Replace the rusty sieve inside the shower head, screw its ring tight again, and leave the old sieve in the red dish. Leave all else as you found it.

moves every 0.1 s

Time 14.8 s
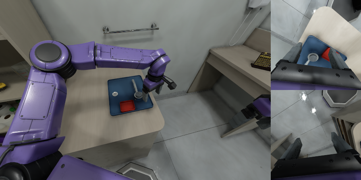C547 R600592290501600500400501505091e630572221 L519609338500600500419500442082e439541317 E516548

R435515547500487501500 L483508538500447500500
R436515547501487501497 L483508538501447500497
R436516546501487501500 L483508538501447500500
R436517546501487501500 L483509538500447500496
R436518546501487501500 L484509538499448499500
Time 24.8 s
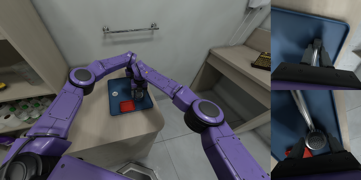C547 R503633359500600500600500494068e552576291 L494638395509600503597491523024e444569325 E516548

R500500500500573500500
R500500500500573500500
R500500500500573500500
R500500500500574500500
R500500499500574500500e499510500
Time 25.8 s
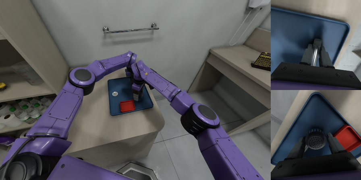C547 R503633359500600500447500415068e551582290 L494638395509600503597491523024e444569325 E516548

R501500500500544500500
R500500500500526500500
hold
hold
R500500500500500500482
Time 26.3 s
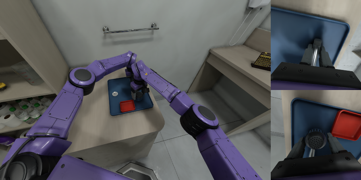C547 R503633359500600500418500442068e551583290 L494638395509600503597491523024e444569325 E516548

hold
hold
hold
R500500500500492500500
R500500500500479500500
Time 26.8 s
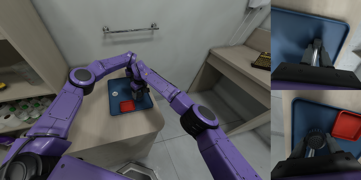C547 R503633359500600500421500439059e551583290 L494638395509600503597491523024e444569325 E516548

R500500500500462500500
R500500500500446500500
R500500500500435500500
R501500500500429500500
R501500500500427500500
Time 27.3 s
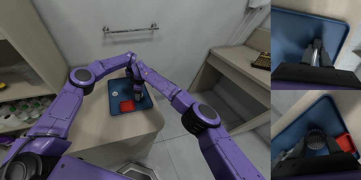C547 R503633359500600500490500401059e552581291 L494638396509600503597491523024e444569325 E516548

R501500500500427500500
R500500500500427500500
R500500500500427500500
R500500500501427500500
R500500500501427500500
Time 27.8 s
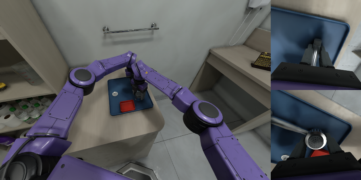C547 R503633359500600500580500441059e552578291 L494638396509600503597491523024e444569325 E516548

R500500501501427500500
R500500501500426500500
R500500501500426500500
R500500501500426500500
R499500501501427501500
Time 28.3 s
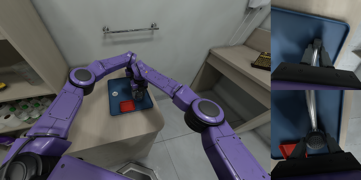C547 R503633359500600500592500540059e552575291 L494638396509600503597491523024e444569325 E516548

R499500501500427501500
R499500500500427501500
R499500500500427500500
R499500500500426500500
R499500500500426501500
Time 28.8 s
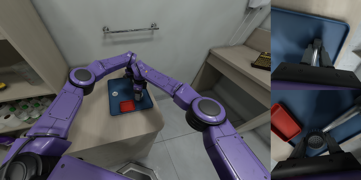C547 R503633359500600500523500597059e552573291 L494638396509600503597491523024e444569325 E516548

R499500500500426501500
R499500500500427501500
R499500500500432500500
R499500500500441500500
R500500500500456500500
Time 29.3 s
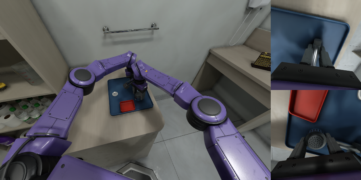C547 R503633359500600500426500567059e551572291 L494638395509600503597491523024e444569325 E516548

R500500500500474500500
hold
hold
hold
hold
R500500500500500500510
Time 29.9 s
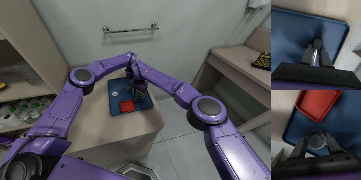C547 R503633359500600500416500555059e551571291 L494638395509600503597491523024e444569325 E516548

R500500500500500500509
hold
hold
R500500499500508500500
R500500499500521500500
R500500500500539500500e501505500
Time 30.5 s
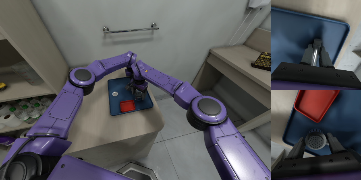C547 R503633359500600500421500561068e552571291 L494638395509600503597491523024e444569325 E516548

R500500500500554500500
R501500500500565500500
R501500500500571500500
R500500500500573500500
R500500500500573500500
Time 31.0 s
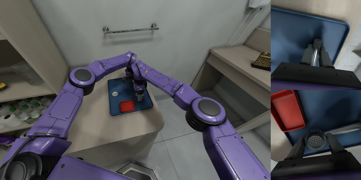C547 R503633359500600500496500600068e552574291 L494638395509600503597491523024e444569325 E516548

R500500500500573500500
R500499500500573500500
R500500500500573500500
R500500500500573500500
R500500499500573500500
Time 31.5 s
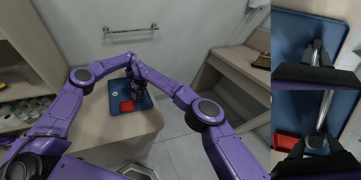C547 R503633359500600500584500554068e552575291 L494638395509600503597491523024e444569325 E516548

R500500499500573500500
R500500500500573500500
R500500500500573500500e498508501
R500500500500574500500
R500500499500574500500
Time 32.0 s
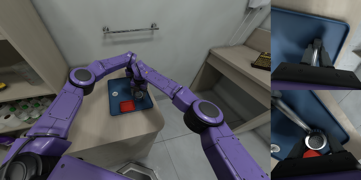C547 R503633359500600500589500455068e552577291 L494638395509600503597491523024e444569325 E516548

R501500500500573500500
R501500500499573500500
R500500500499573500500
R500500500500573500500
R500500500500573500500
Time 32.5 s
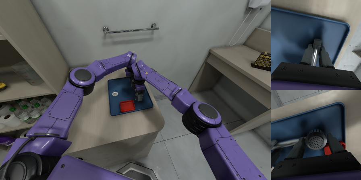C547 R503633359500600500506500400068e552580291 L494638395509600503597491523024e444569325 E516548

R500500500500573500500
R500500500499568500500
R500500499499560500500
R500500499500544500500
R500500500500526500500
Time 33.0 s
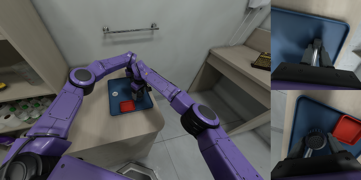C547 R503633359500600500428500430068e552582290 L494638395509600503597491523024e444569325 E516548

hold
hold
R500500500500500500481
hold
hold
